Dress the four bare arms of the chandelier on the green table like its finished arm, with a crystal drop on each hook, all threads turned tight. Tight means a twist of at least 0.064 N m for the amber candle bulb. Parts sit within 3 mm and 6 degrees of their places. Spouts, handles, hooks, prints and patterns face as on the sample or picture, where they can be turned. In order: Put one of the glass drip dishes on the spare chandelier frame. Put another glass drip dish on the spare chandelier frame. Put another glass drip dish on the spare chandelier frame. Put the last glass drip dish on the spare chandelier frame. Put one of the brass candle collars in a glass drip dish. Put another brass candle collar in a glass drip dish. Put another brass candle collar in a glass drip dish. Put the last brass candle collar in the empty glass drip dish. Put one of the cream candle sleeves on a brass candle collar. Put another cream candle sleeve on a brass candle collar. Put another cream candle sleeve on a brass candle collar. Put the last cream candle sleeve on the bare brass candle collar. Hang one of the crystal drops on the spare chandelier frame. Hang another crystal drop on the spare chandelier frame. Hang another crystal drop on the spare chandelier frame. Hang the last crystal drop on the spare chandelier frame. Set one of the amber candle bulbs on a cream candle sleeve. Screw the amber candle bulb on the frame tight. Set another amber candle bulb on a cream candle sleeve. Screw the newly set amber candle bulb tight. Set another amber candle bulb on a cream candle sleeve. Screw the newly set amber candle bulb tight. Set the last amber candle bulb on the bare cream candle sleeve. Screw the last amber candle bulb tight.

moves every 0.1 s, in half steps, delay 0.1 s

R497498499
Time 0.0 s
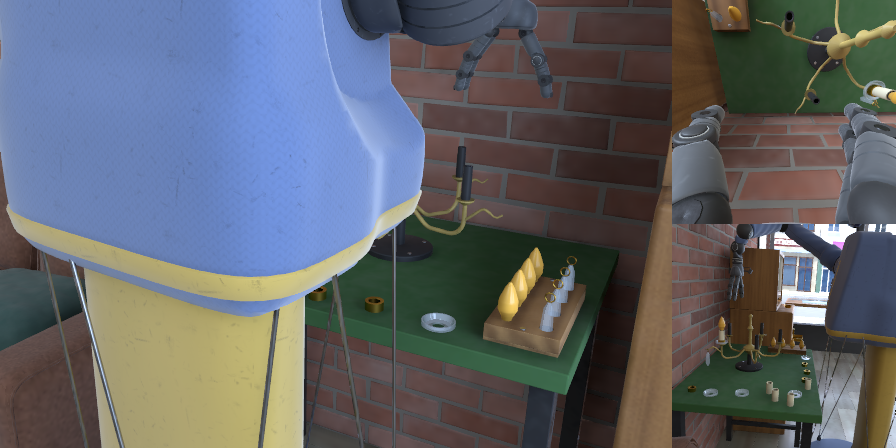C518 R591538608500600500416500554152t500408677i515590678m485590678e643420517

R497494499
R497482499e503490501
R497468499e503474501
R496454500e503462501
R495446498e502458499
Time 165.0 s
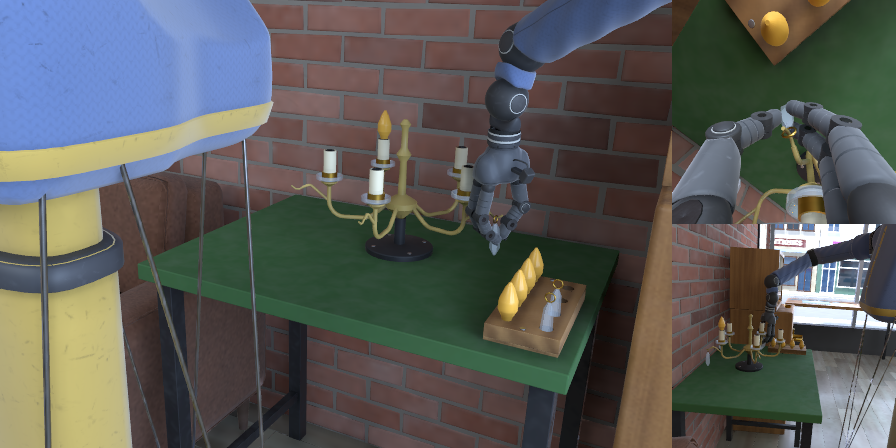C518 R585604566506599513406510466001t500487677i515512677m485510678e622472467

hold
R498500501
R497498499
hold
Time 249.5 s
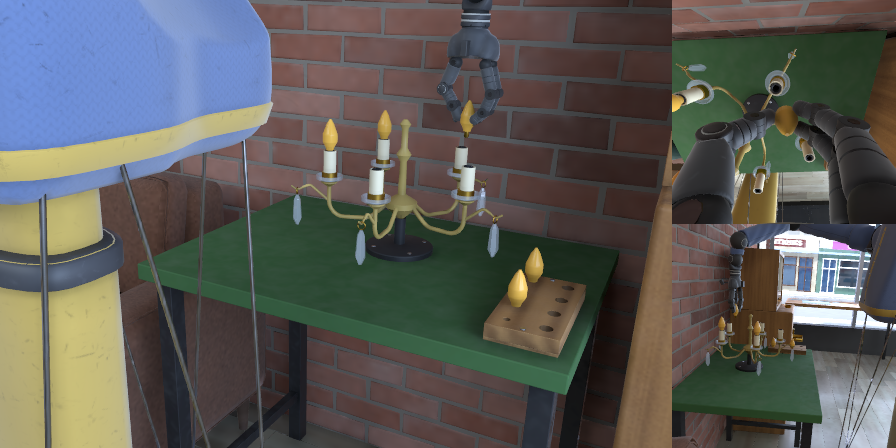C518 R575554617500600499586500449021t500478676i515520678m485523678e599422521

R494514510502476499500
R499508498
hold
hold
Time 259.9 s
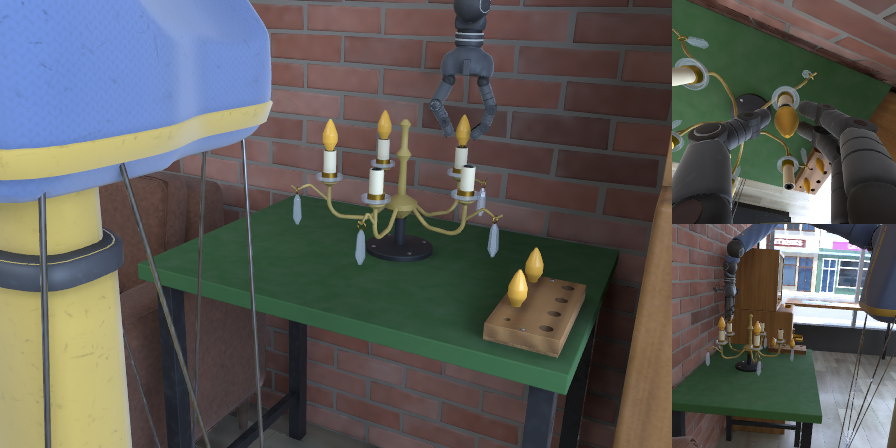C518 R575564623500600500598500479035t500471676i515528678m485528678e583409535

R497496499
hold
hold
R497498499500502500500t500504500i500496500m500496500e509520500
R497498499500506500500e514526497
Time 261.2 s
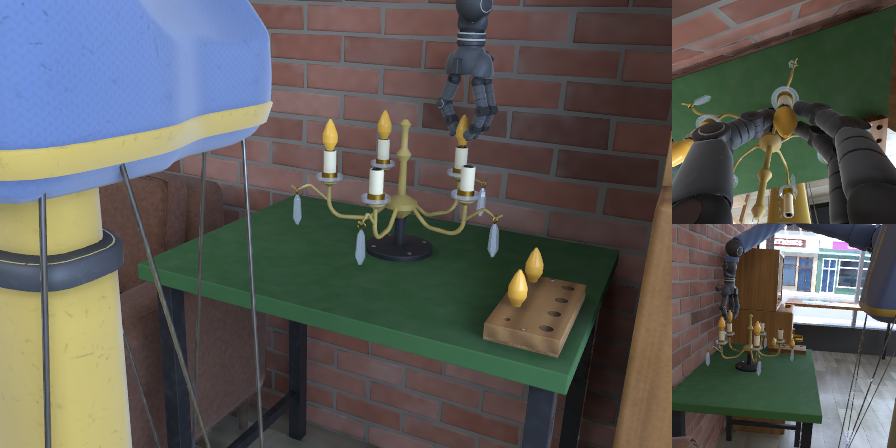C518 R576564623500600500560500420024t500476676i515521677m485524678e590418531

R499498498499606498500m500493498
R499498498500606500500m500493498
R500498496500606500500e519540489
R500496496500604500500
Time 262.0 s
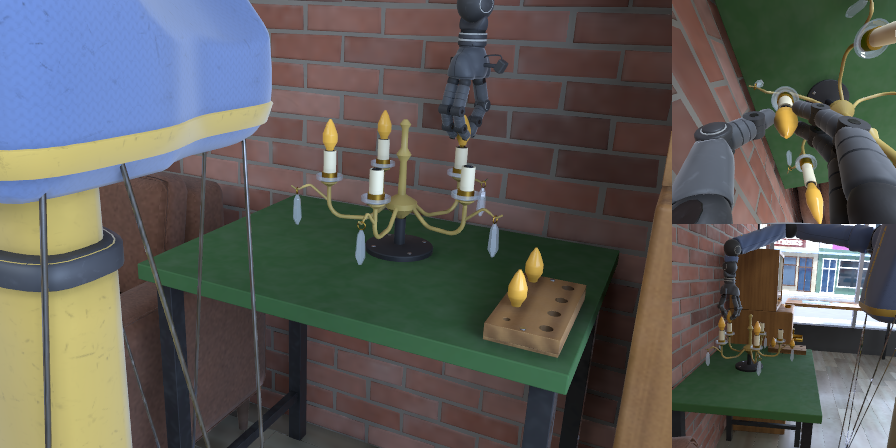C518 R577564622500600500422500437021t500478676i515520677m485523678e599434525

R497498495500602500500
R495496496500600500500
R495498496500600500500e506534499
R495496496499602498500
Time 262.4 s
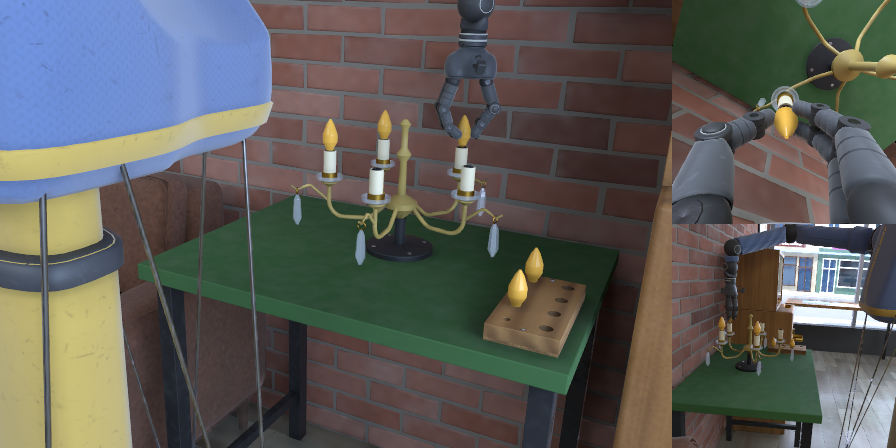C518 R576564622500600500400500506021t500478676i515520677m485523678e602441522

R494496497499602498500
R495498498500602500500e503532501
R495498498500602500500
R495496498500602500500
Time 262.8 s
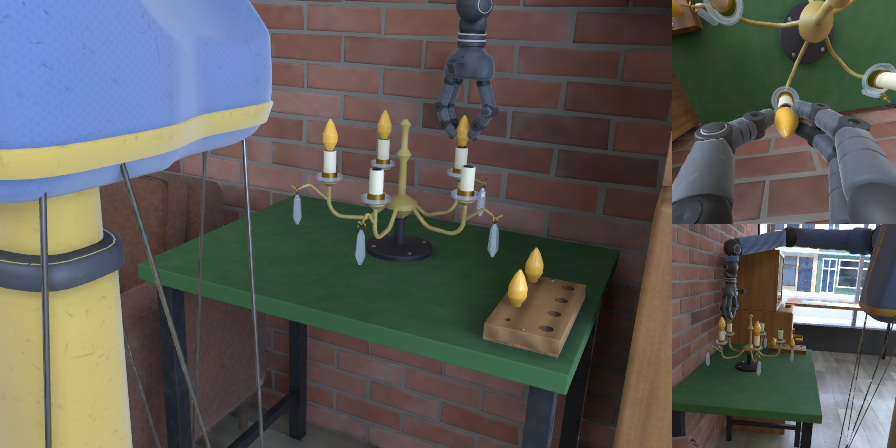C518 R576564621500600500431500573021t500478676i515520677m485524678e603447521

R495498498500602500500e501530502
R494498501500602500500
R494496501499602498500
R496498500500598500500e498522505
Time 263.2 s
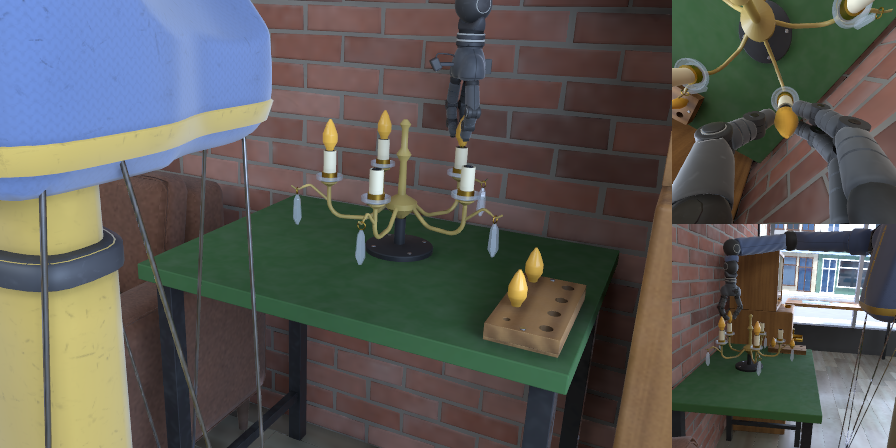C518 R575565622500600500499500600021t500478676i515520677m485524678e604452521

R496498500500582500500
R496496500500560500500
R497496499500532500500
hold
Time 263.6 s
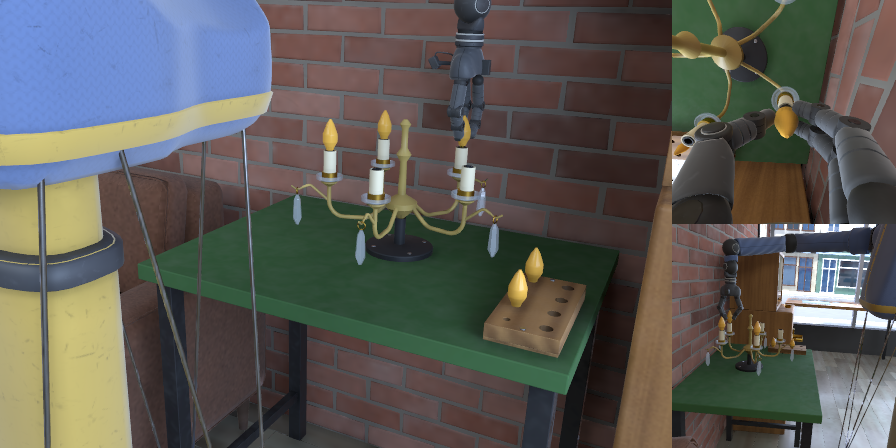C518 R575564622500600500550500587021t500478676i515520677m485524678e604456521

hold
Rt500506498i500496499m500492498
Rt500503499i500498500m500496499e498494504
R497496499500496500500t500499500i500501500m500501500e497482506
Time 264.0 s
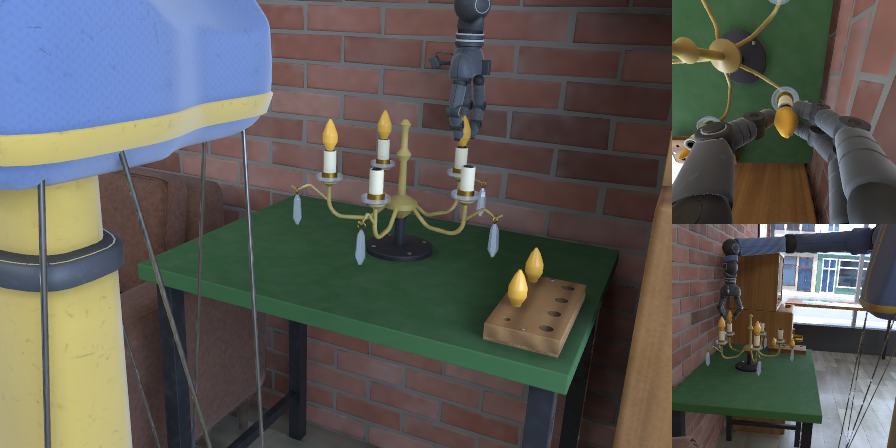C518 R575565622500600500552500586021t500478676i515520677m485524678e604456521

R496496498500486500500t500498500i500502500m500502500
R498498497500472500500t500497500i500503500m500503500
R498500497500450500500t500497500i500504500m500504500
R499496498500430500500t500497500
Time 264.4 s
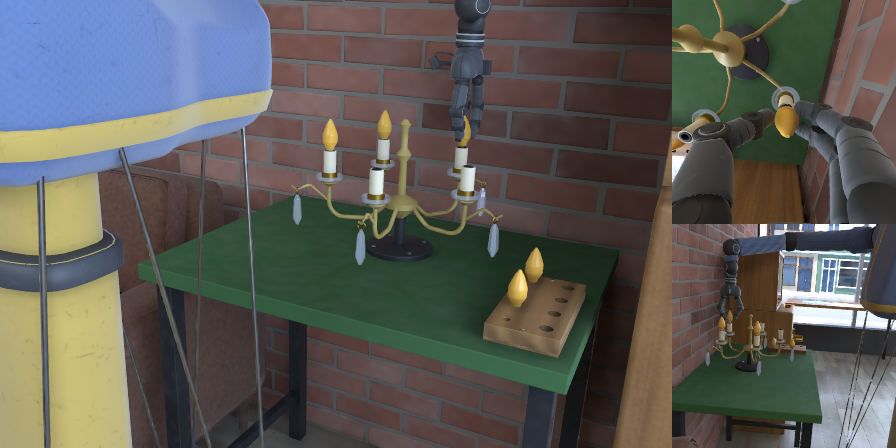C518 R575565622500600500539500592027t500475676i515523677m485526678e604453521

R499496498500412500500m500501500
R497496499500402500500e495478507
R499496498500400500500t500498500i500502500
R499496498500398500500e493474508
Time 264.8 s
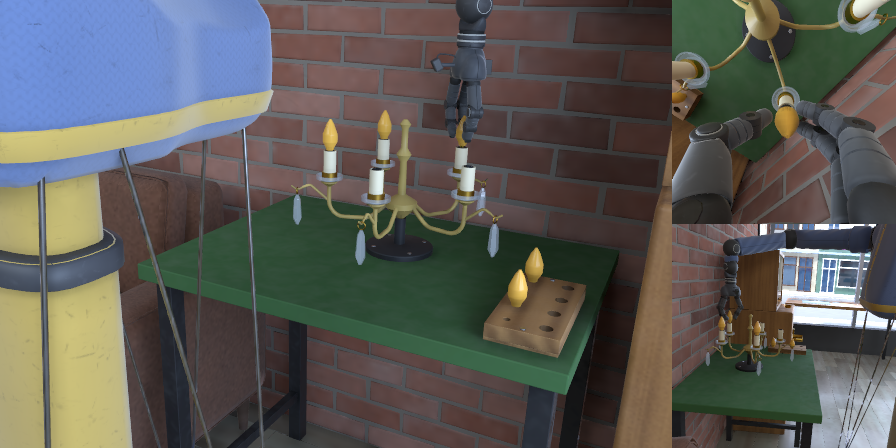C518 R575565622500600500475500597031t500473676i515525677m485528678e604450521

R501496497500398500500i500502501
R502496499502398499500t500499501e492474509
R502496499502400499500
R500496500500398500500i500501500
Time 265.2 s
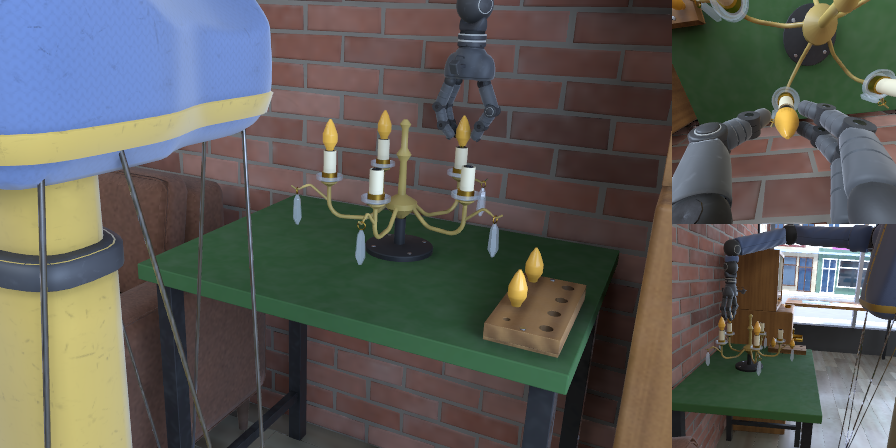C518 R576565621500600500416500554034t500471676i515528678m485528678e603443522

R498496501500398500500e487470514
R499496503500398500500
R498496504500398500500
R497498502500400500500
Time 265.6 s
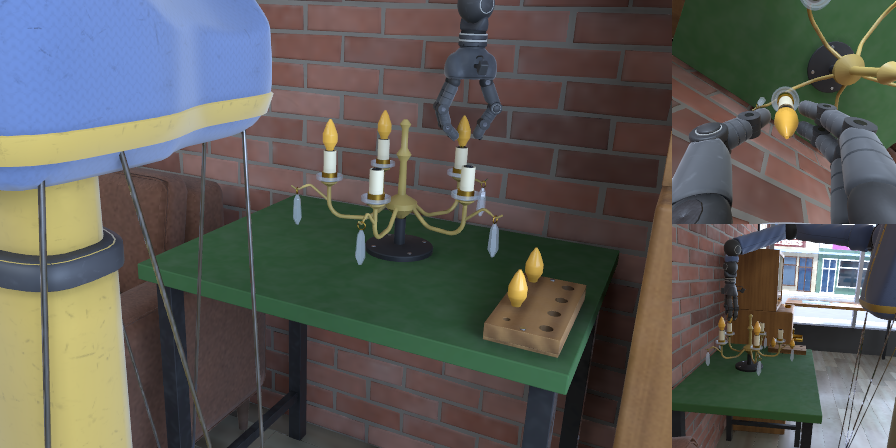C518 R577564622500600500402500483035t500471677i515528678m485528678e601436524

R498498501500400500500e484470516
R499496503500398500500
R495494503500398500500
R495496503502398499500
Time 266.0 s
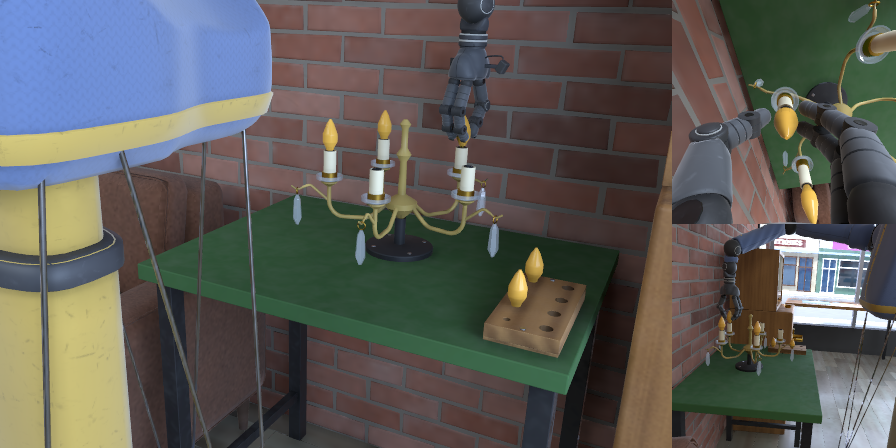C518 R577565623500600499439500420035t500471677i515528678m485528678e597430527

R494496501501396502500e479466516
R496496500500394500500
R494496501500394500500
R494498501500394500500
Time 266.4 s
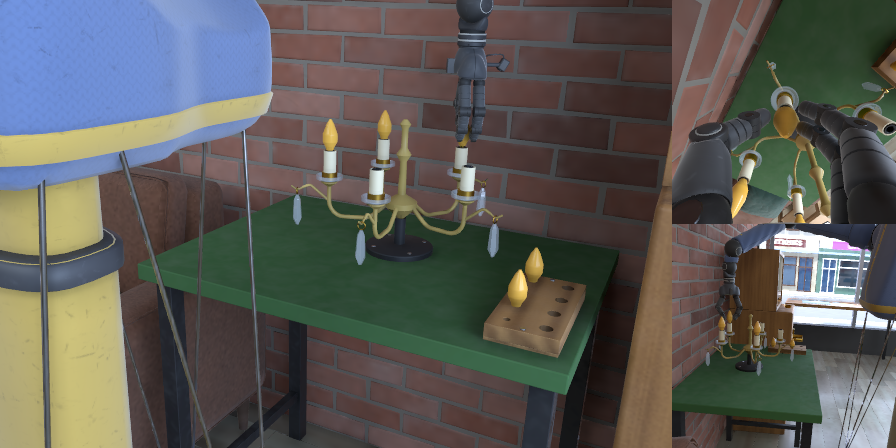C518 R576564623500600500511500401035t500471677i515528678m485528678e593422530

R494496501501394502500e472466520
R495496498501394502500
R494496497502394499500
R494496497502400499500
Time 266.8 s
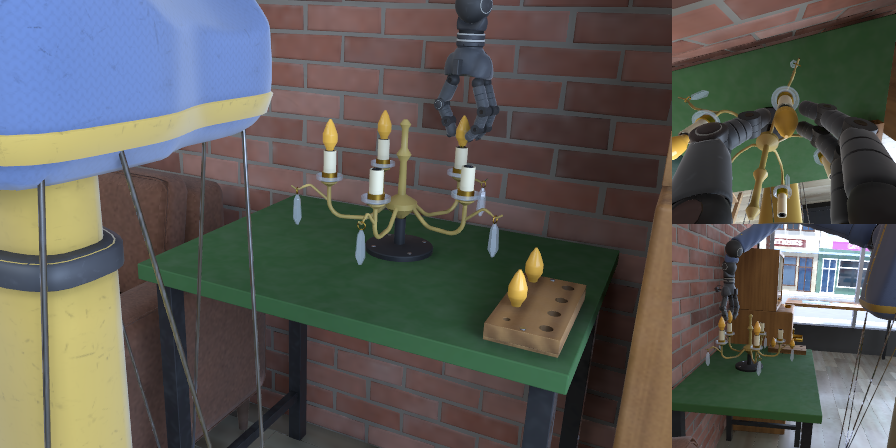C518 R575565623500600500578500437035t500471677i515528678m485528678e587413534

R495496498500416500500e493500508
R497496499500440500500e512522498
R499500498500470500500
hold
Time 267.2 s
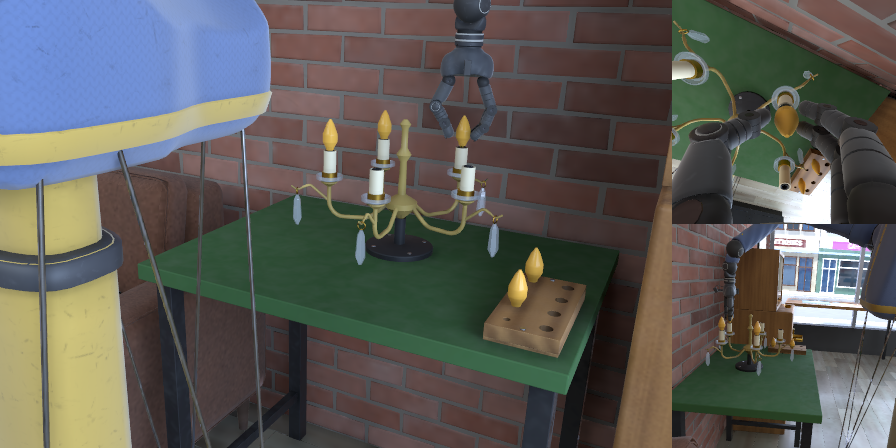C518 R575565623500600500599500487035t500471677i515528678m485528678e585411535

hold
hold
hold
R497496499500504500500t500502500i500498500m500498500e508518498
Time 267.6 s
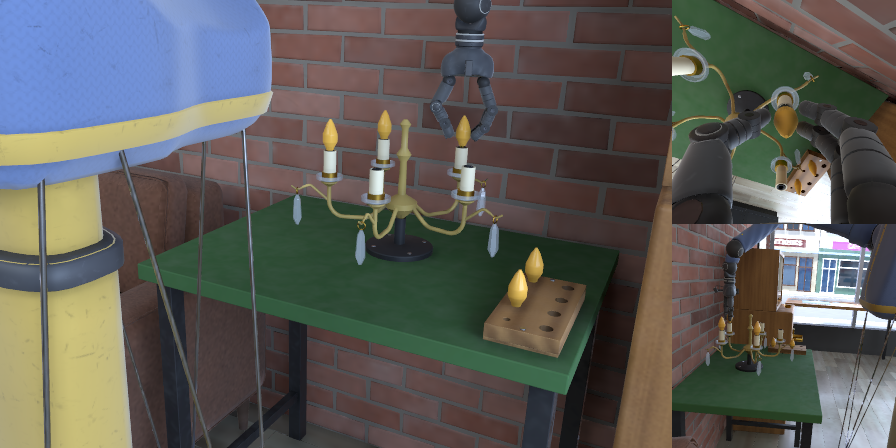C518 R575565623500600500599500488035t500471677i515528678m485528678e586411535

R497496499500506500500t500506500i500495500m500495500e515526494
R499498498500510500500i500495500m500495500
R497498499500518500500t500506500i500495500m500495500
R497498499500536500500t500503500i500495500m500495500
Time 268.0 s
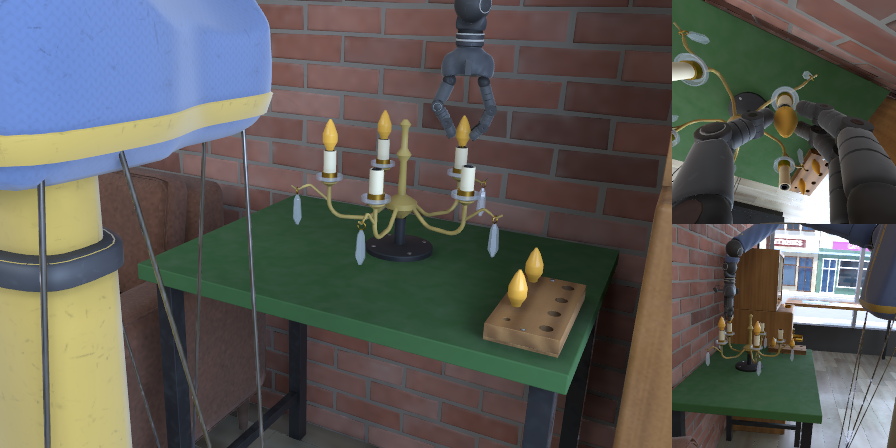C518 R575565623500600500598500482026t500476677i515524678m485524678e588414533

R497496499500554500500t500501500i500495500m500499500
R500498500500578500500i500494500
R500498500500596500500t500505498i500498499m500497498
R500498500499604498500t500508497i500497498m500493498e518540492
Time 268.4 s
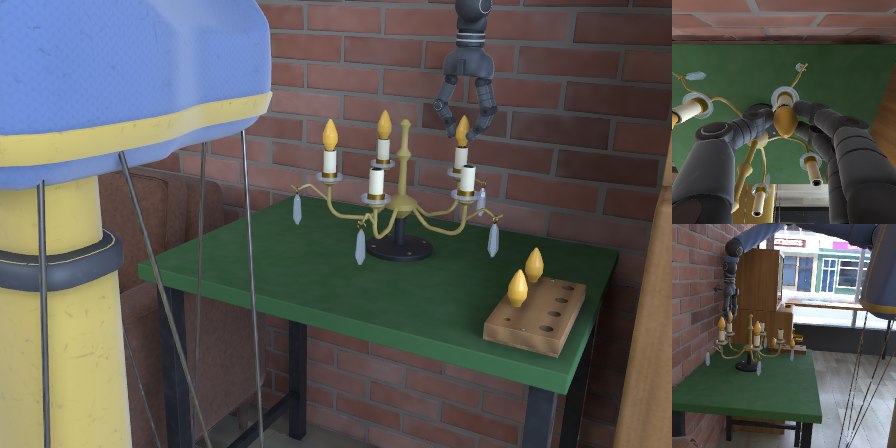C518 R575564623500600500580500440024t500476677i515520679m485524679e591418531

R500498500499604498500t500511496i500495498m500491498
R499496498500606500500t500511496i500495498m500492498
R501498497500606500500i500494498
R501498497500606500500e516540491
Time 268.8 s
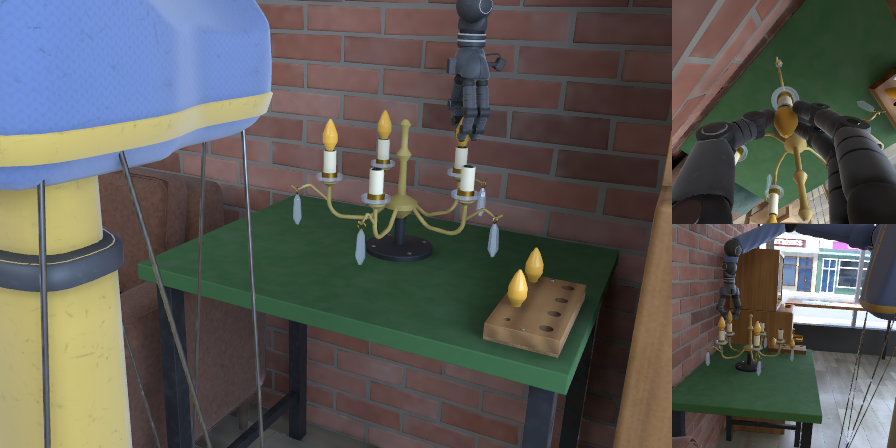C518 R576565623500600500515500401021t500478677i515520678m485523678e596427528

R500498496499604498500
R498496497499604498500
R498498497500602500500
R500498496500600500500e511536491
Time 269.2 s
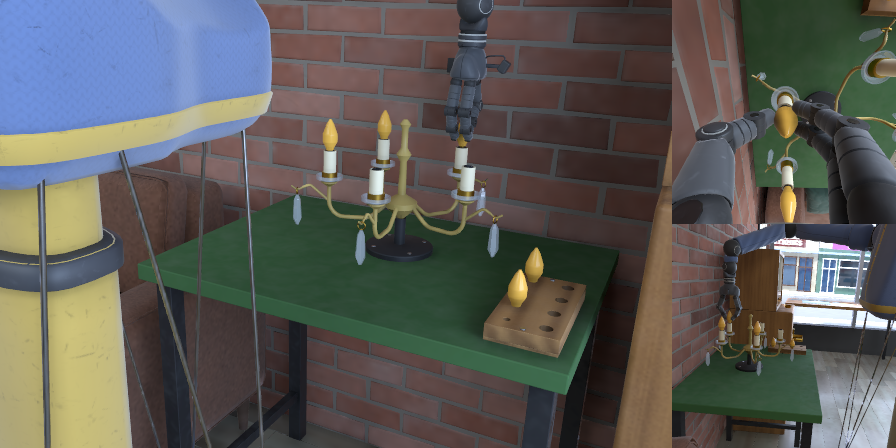C518 R576565623500600500443500418021t500478677i515520678m485523678e599434526

R499496494500600500500
R497498495499600498500
R497498495499600498500e507536496
R495496496499600498500
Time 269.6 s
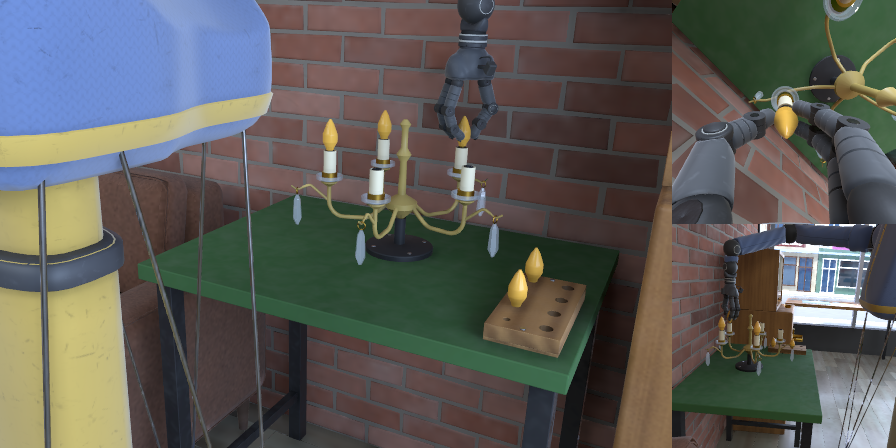C518 R576565622500600500403500477021t500478676i515520678m485523678e602441523

R495498496500600500500e503528498
R495498496500600500500
R495496496499600498500
R494498497499602498500
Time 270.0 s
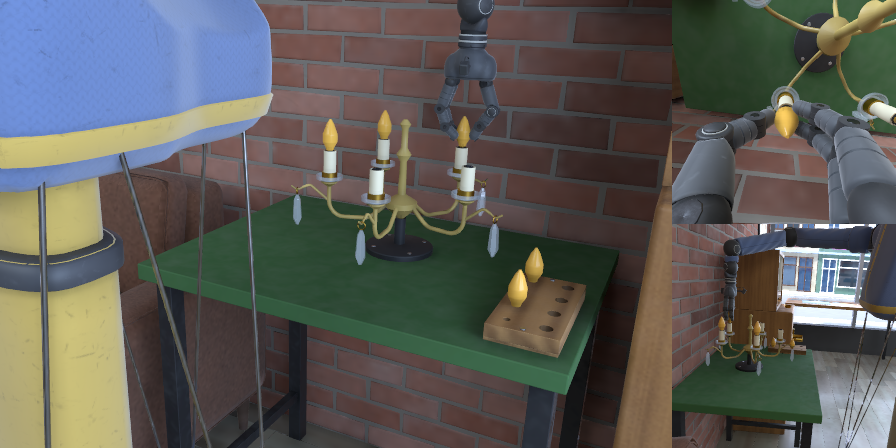C518 R576565622500600500413500549021t500478676i515520678m485523678e604447521

R492498498500602500500e502530499
R493498499500600500500
R493498499498600501500
R494496501498600501500e498526505
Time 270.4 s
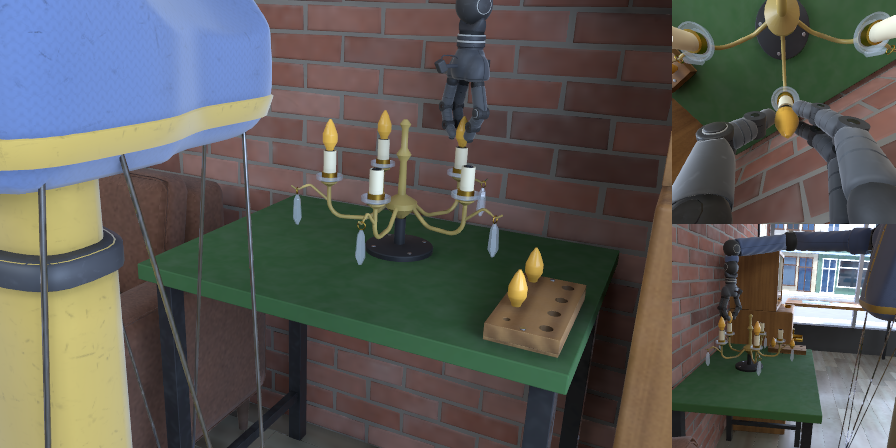C518 R575565622500600500468500595021t500479676i515520678m485523678e604453520

R494498501499600498500
R494498501499594498500
R496496500500580500500
R496498500500558500500e496464509
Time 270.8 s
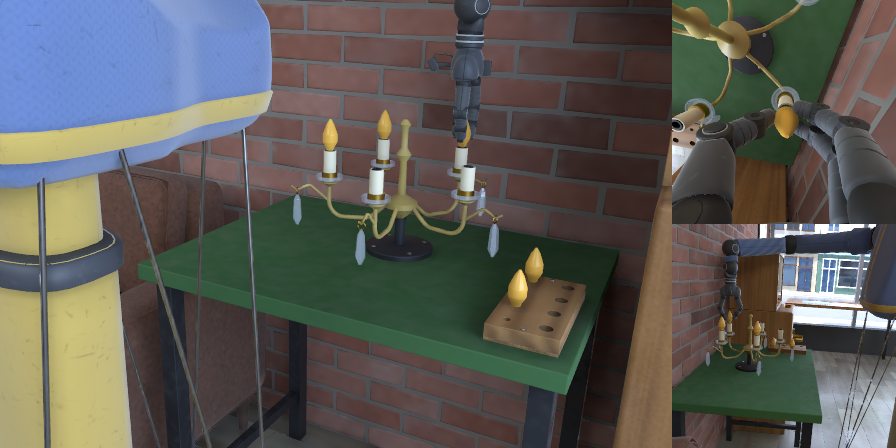C518 R575565622500600500537500593021t500479676i515520678m485523678e604458520

R497498499500530500500
R497496499
hold
hold
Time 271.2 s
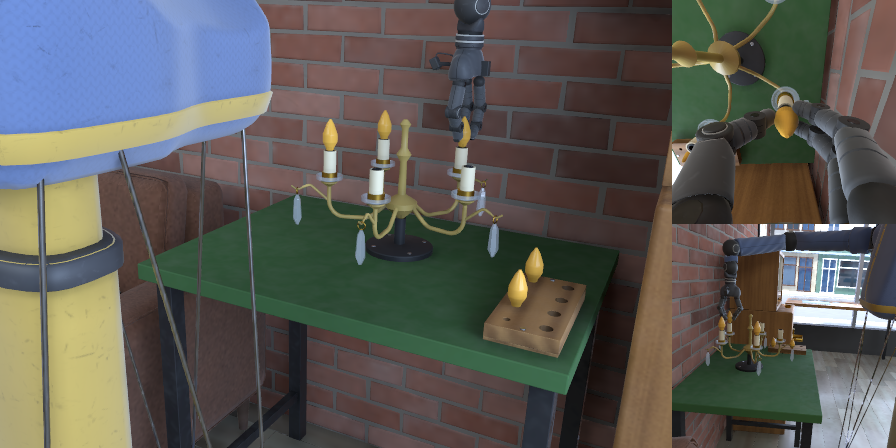C518 R575565622500600500555500584021t500478676i515520678m485523678e604453521

Rt500506498i500496499m500494498e498492504
R497496499500496500500t500501500i500499500m500499500
R496496498499486498500t500499500i500501500m500501500e497488506
R496498498499474498500t500498500i500503500m500503500
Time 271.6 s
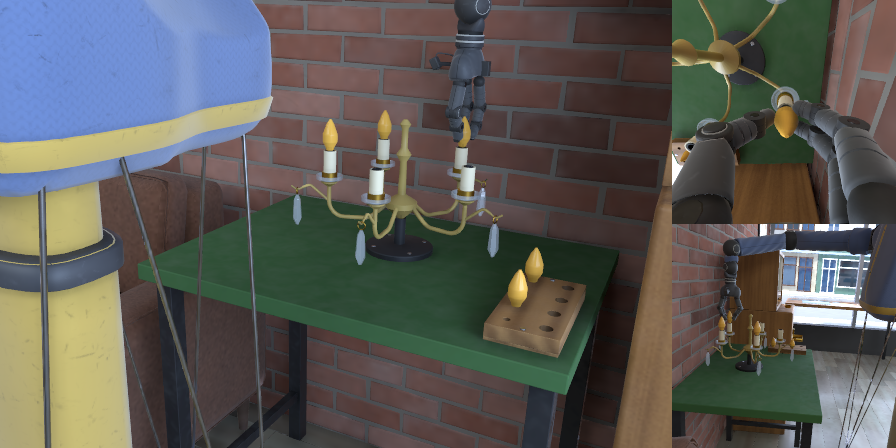C518 R575565622500600500553500585022t500478677i515521678m485524679e604452521

R498498497500452500500t500497500i500504500m500504500
R498498497500430500500t500494500i500506500m500505500e496484505
R499494498500412500500i500506500
R499494498500402500500i500503500m500501500
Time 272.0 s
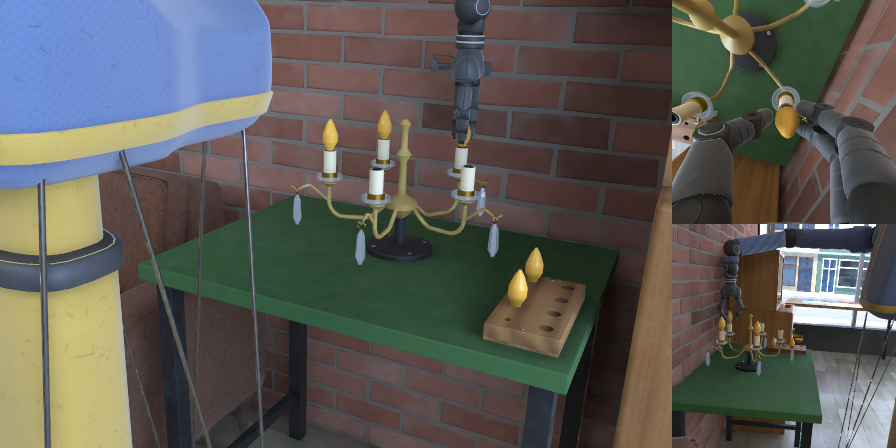C518 R575565622500600500515500599032t500473677i515526678m485528679e603448522

R499496498500398500500e496478505
R501498497500396500500
R502496499500396500500e490468510
R502498499500398500500
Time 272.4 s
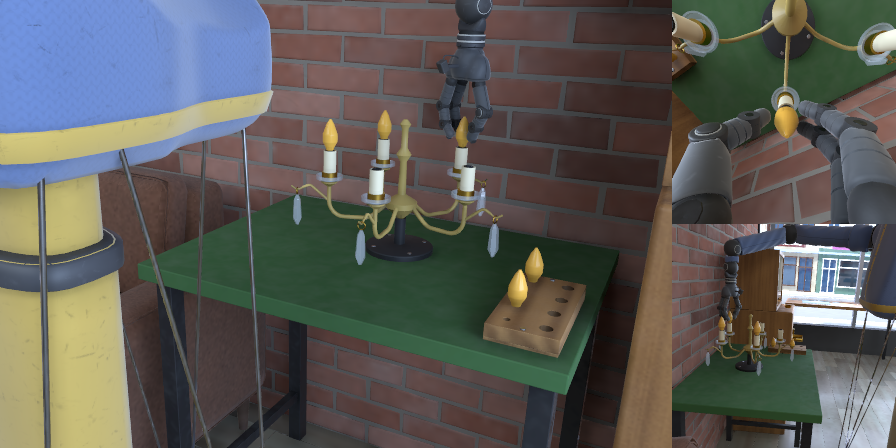C518 R576565621500600500443500582035t500471677i515528678m485529679e602442523

R501494502500398500500
R498496501500398500500e487474514
R498496501500398500500
R498496501500398500500e484470516
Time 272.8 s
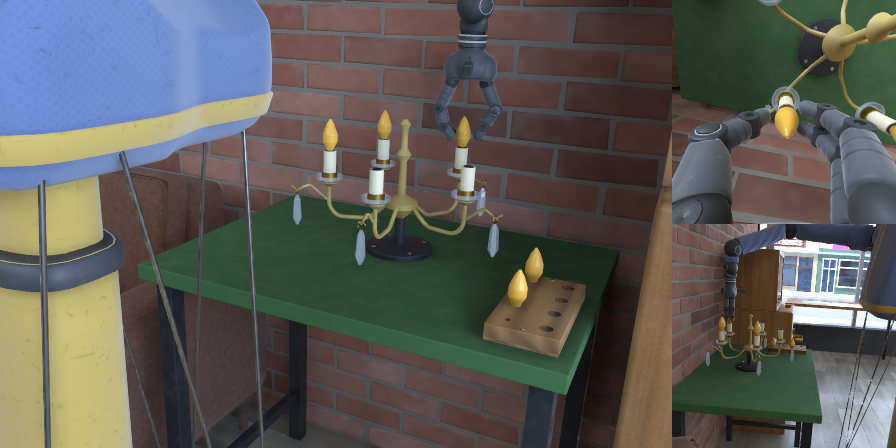C518 R576565622500600500402500522035t500471677i515528678m485529679e600435525

R498496501500398500500
R498496504500396500500e482470517
R498498504500396500500
R498498501500398500500e480472518
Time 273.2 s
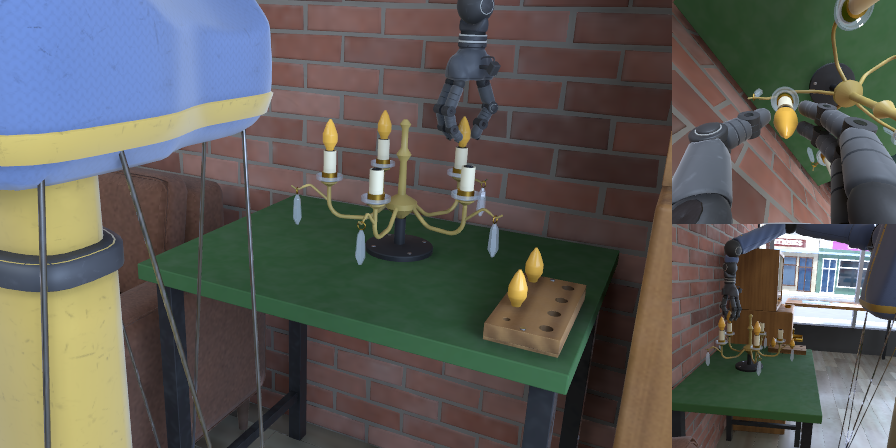C518 R577565622500600500414500449035t500471677i515528678m485529679e597428527

R497496502500398500500
R497494502503394501500e476466518
R495496503501394502500
R494496501500392500500
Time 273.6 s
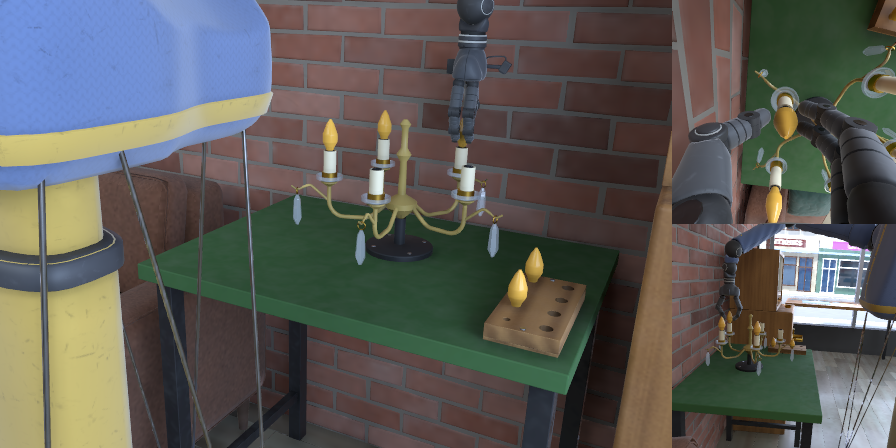C518 R577565623500600500474500404035t500471677i515528678m485529679e592420531

R494496501500392500500e470468524
R494498501500392500500
R495496498500394500500e467466523
R494496497501398502500
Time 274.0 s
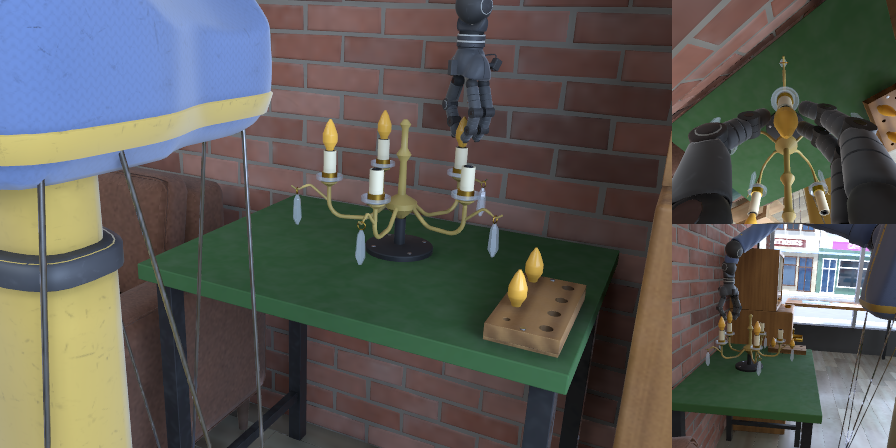C518 R576565623500600499550499413035t500471677i515528678m485529679e586412535

R495496498501402502500
R495498498502402499500e488496511
R495496498502404499500e501508502
R496496498500418500500e511518496
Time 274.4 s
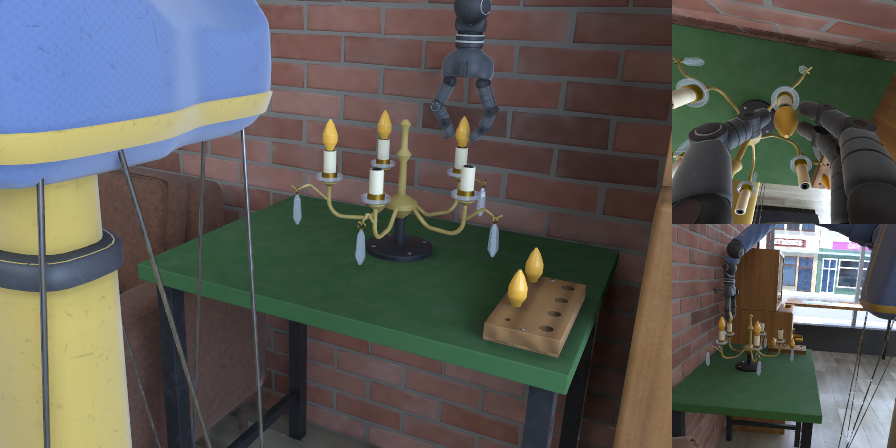C518 R575565623500600500595500469035t500471677i515528678m485529679e580406538

R496496498500436500500e518526495
R496496498500462500500
hold
R496498500500498500500
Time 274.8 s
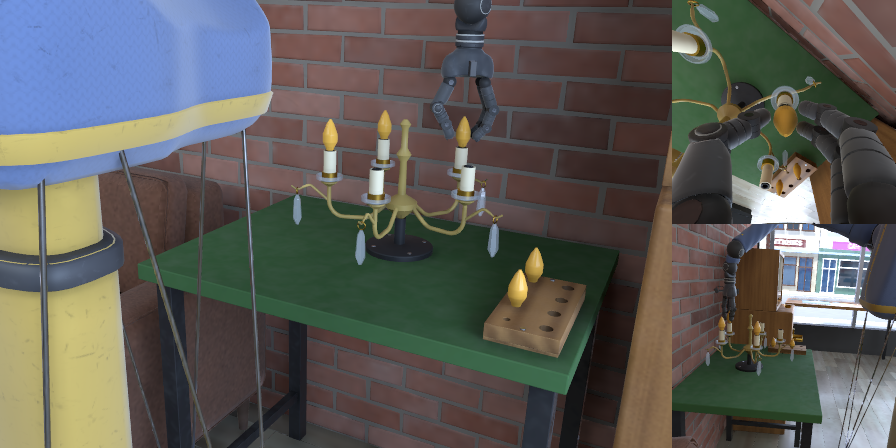C518 R575565623500600500600500508035t500471677i515528678m485529679e583408536

R496498500
Rt500504500i500496500m500495500
R497498499500504500500t500505500i500495500m500494500e511520499
R497498499500506500500t500505500i500495500m500494500e518528495
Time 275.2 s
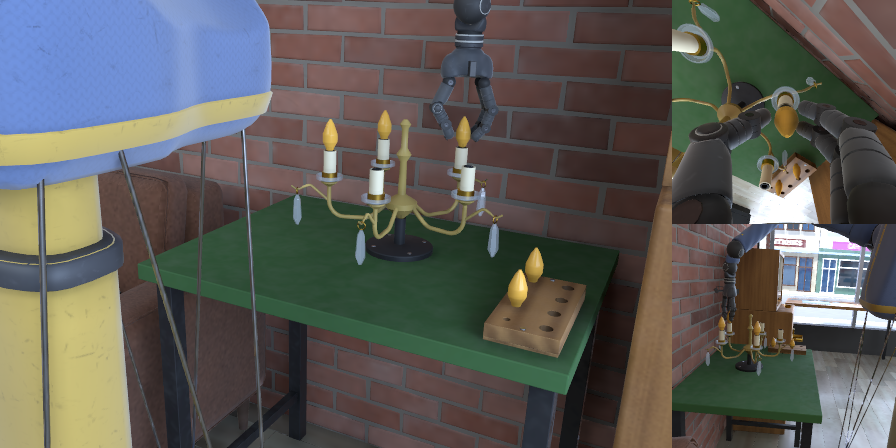C518 R575565623500600500600500508032t500472677i515526678m485527679e583408537

R497498499500510500500t500505500i500495500m500494500e520530491
R497496499500516500500t500505500i500495500m500499499e518532495
R498496501500534500500t500501500i500495500e534554483
R498498501500552500500t500503499i500498499m500496499e543570478
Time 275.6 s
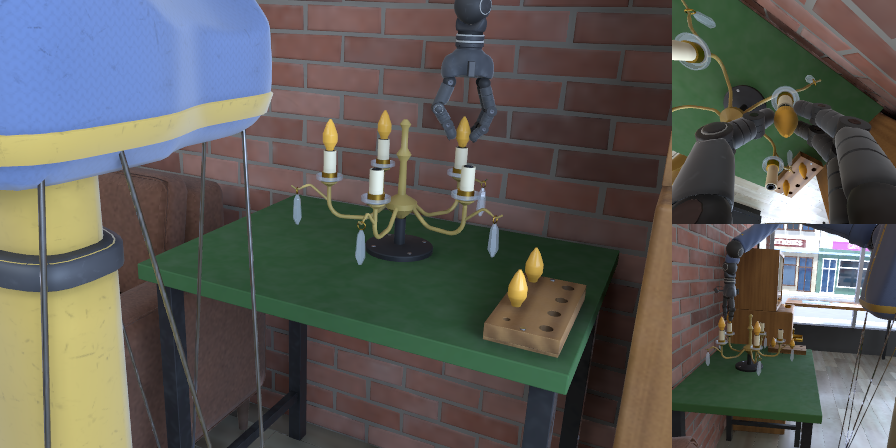C518 R575565623500600500600500497024t500477677i515522679m485524679e587412534

R500498500500574500500t500506497i500496498m500491498
R500498500499592498500t500510496i500494497m500489497
R498498501499600498500t500512496i500493498
R500496500499602498500t500511496
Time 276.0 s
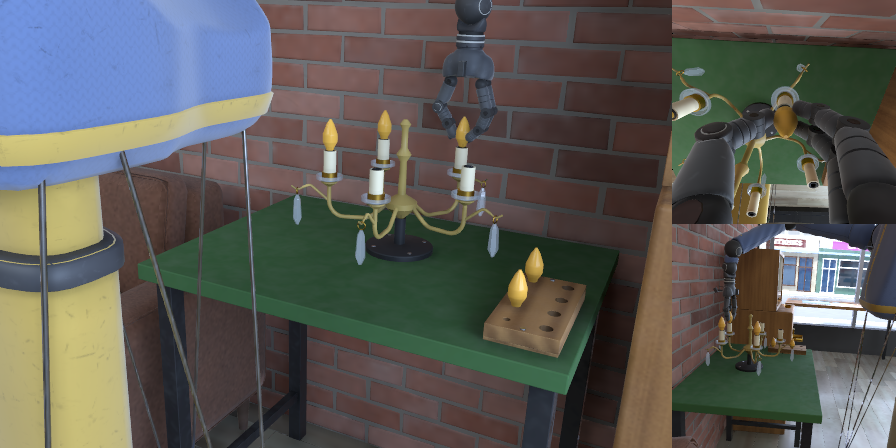C518 R575565623500600500582500443022t500477676i515520678m485522678e594424530

R500496500500602500500
R501498497500602500500i500494498
R501496497500602500500m500490497e512538493
R501498497499602498500
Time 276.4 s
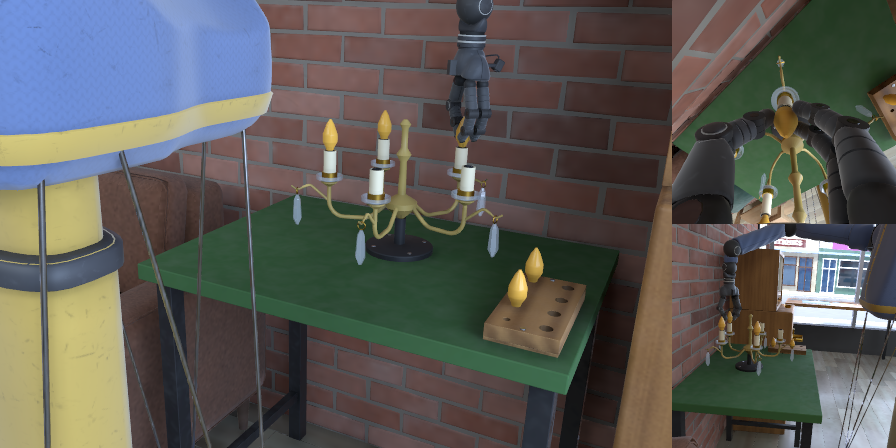C518 R576565623500600500522500402021t500477676i515520678m485522678e598432527

R501498497499602498500
R500496496500602500500
R500496496500602500500e509532492
R500498496499602498500
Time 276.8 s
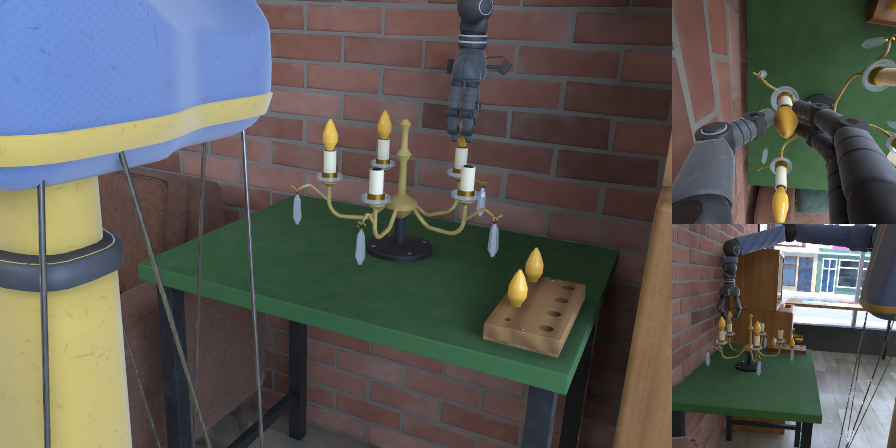C518 R576565623499600500449500414021t500477676i515520678m485522678e601440524

R497496495499602498500
R497496495499602498500
R497498495500602500500e506532494
R497498495500602500500
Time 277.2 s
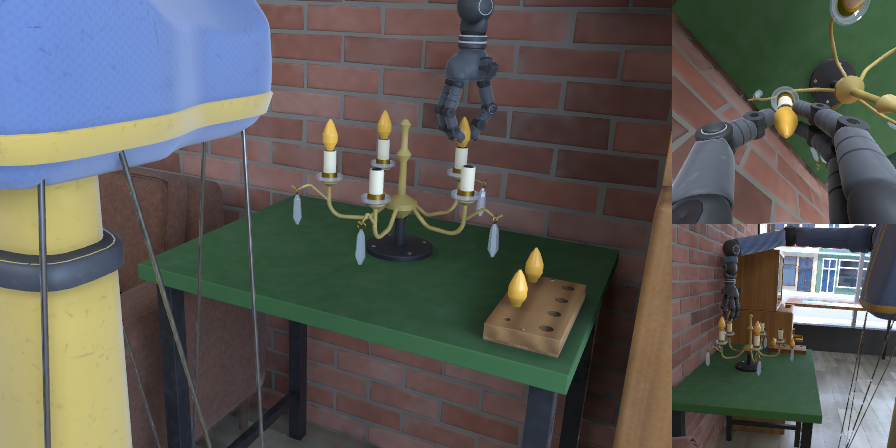C518 R576565622500600500404500471021t500478676i515520678m485522678e603446522

R495496496499602498500
R495496496499600498500e502522499
R494498497499596498500e495486507
R494496497500590500500e491464512
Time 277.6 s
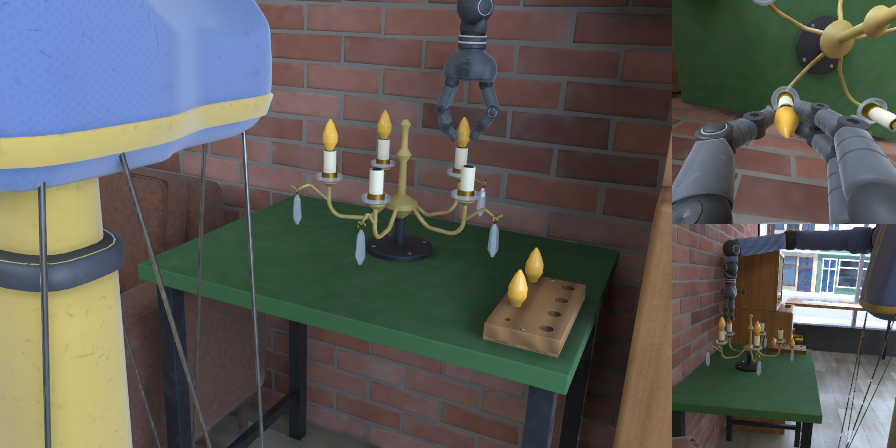C518 R576566622500600500410500543021t500478676i515520678m485523678e604451521

R494496497500582500500e487454517
R494496497500578500500e489466513
R495496498499574498500
R495496498500570500500e497508506
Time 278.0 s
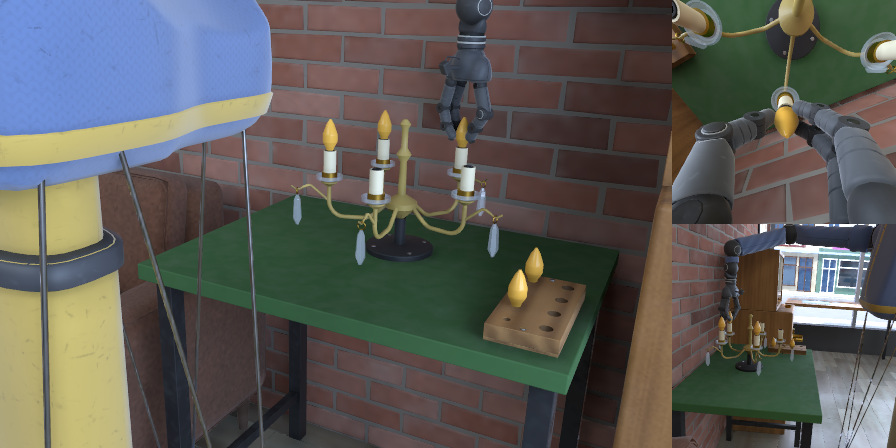C518 R576565622500600500450500587021t500478676i515520678m485523679e602443523

R495498498500564500500t500509497i500495498m500490497e498498504
R495498498500560500500t500507498i500496499m500491498e493488508
R497496499500556500500t500508498i500497499m500489497
R498496501500552500500t500509497i500497499m500487496
